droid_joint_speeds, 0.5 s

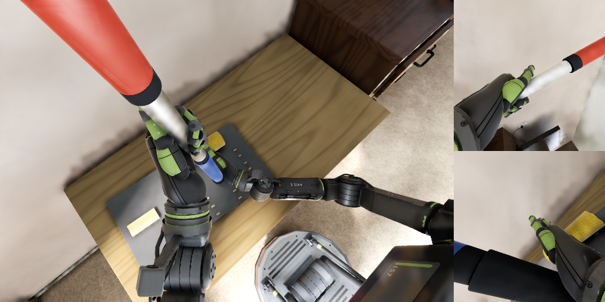R joints 42 0 -52 74 -41 -27 164, 636 140 954, 46 88 7, 89 -46 -2, 29, tips 55 104 75, 27 143 97, 4 153 102, -18 145 97, -40 123 85. L joints 141 51 -122 102 129 20 93, 535 118 1413, 13 -89 43, -98 -19 -9, 0, tips 64 -97 79, 21 -32 68, 5 -31 58, -11 -29 51, -28 -39 66. Torso joints 362. Base. Camera 387 213 1668, 29 -25 -92, -66 -76 0

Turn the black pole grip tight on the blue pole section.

[-0.37, 0.29, -0.09, 0.84, 0.12, -0.37, -0.28, 0.69, 0.005, 0.000, 0.000, 0.000, 0.000, 0.000, 0.000, 0.000, 0.000, 0.000, 0.000, 0.000, 0.000, 0.000, 0.000, 0.02, -0.01, -0.02, 0.01, 0.05, 0.01, -0.01, 1.00, 0.000, 0.000, 0.000, 0.000, 0.000, 0.000, 0.000, 0.000, 0.000, 0.000, 0.000, 0.000, 0.000, 0.000, 0.000, 0.000, 0.000, 0.000, 0.000]
